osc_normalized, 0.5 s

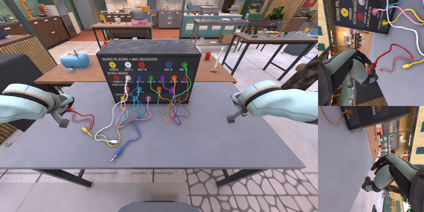R 476 -334 197, 6 -53 -85, 100 3 5, 14, tips 15 21 90, 14 58 91, 5 36 62. L 471 385 195, 10 53 -84, -99 12 -5, 3, tips 14 -28 90, 16 -48 92, 5 -38 53. Base. Head 0 35. Camera 175 0 520, 70 0 -71, 0 -100 0

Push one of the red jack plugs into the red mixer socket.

[0.000, 0.000, 0.000, 0.000, 0.000, 0.000, 0.66, 0.000, 0.000, 0.000, 0.000, 0.000, 0.000, 0.000, 0.000, 0.000, 0.217, -0.225, 0.071, -0.007, -0.002, -0.568, 1.00, 0.000, 0.000, 0.000, 0.000, 0.000, 0.000, 0.000, 0.000, 0.000, 0.000, 0.000, 0.000, 0.000, 0.000]
